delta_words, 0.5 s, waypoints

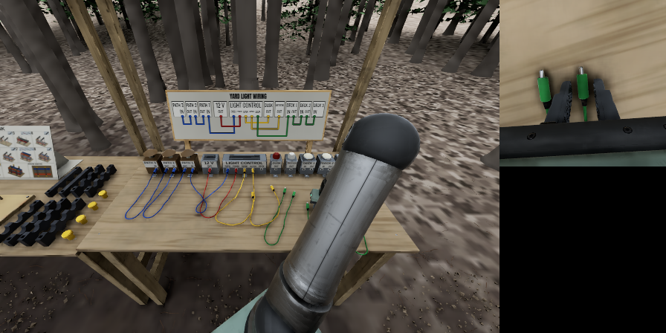R 313 649 511, 5 97 26, 98 0 -20, 26. Head -33 39. Camera 665, 0 63 78, 100 0 0

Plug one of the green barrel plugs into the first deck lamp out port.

R up 7 close 26 E499500
